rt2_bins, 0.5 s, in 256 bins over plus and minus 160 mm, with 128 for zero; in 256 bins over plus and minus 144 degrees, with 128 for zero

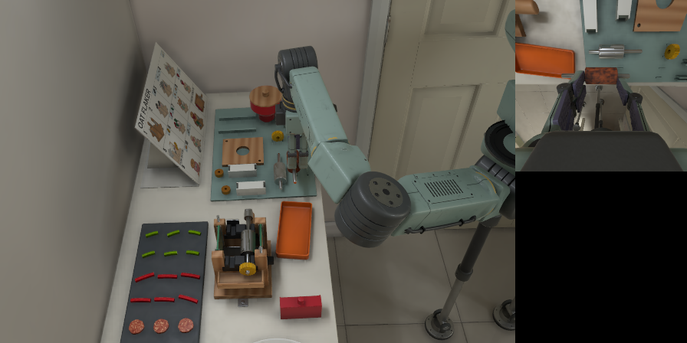R 589 -250 869, 0 0 -100, -16 -99 0, 53. Camera 781 599 1728, -8 -68 -73, -98 17 -5

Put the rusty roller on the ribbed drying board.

0 108 104 82 128 128 128 164
